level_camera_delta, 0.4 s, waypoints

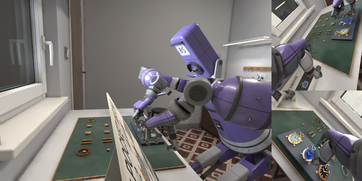R 39 278 748, -1 100 0, -85 0 -52, 21, tips 17 22 107, 17 71 108, 6 45 63, -10 43 55. L 78 253 464, 0 100 -1, 89 0 -46, 34, tips 15 -13 110, 15 -80 111, 6 -43 74, -10 -41 66. Base. Camera 1114, 0 15 99, 100 -3 0

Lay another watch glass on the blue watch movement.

R521519497500498499485t500506498i501494498m500500500r500499501 L500500500t500500500i500500500m500500500r500500500 B500500500
